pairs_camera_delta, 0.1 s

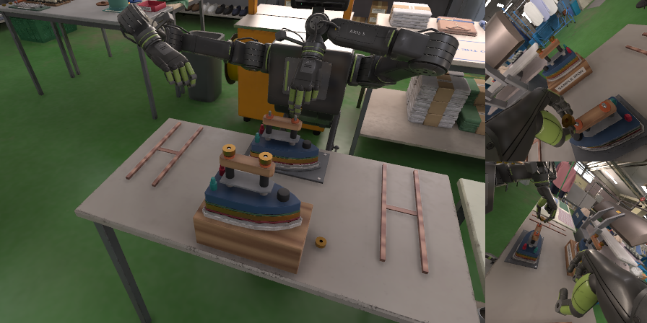R -170 -215 907, 20 78 60, 76 26 -59, 20, tips 16 22 106, 17 71 107, 6 44 74, -10 41 66, -22 39 59. L 159 -159 908, 0 77 64, 34 -60 73, 19, tips 15 -28 124, 24 -61 125, 6 -62 125, -10 -43 56, -22 -42 51. Base. Camera 667, 0 -77 -64

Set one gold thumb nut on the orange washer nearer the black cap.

R: position x=+0 y=+0 z=+0 grip=+1 thumb thumb_x=+0 thumb_y=+0 thumb_z=+0 index index_x=+0 index_y=+0 index_z=+0 middle middle_x=+0 middle_y=+0 middle_z=-1 ring ring_x=+0 ring_y=+0 ring_z=+0 little little_x=+0 little_y=+0 little_z=+0 | L: position x=-1 y=+9 z=+8 rotation rx=+0.2 ry=-0.1 rz=+0.1 grip=-15 thumb thumb_x=+1 thumb_y=-20 thumb_z=-6 index index_x=-3 index_y=+9 index_z=-3 middle middle_x=+0 middle_y=+9 middle_z=-4 ring ring_x=+0 ring_y=+0 ring_z=+0 little little_x=+1 little_y=+1 little_z=+0 | base forward=+0 left=+0 turn_left=+0.0
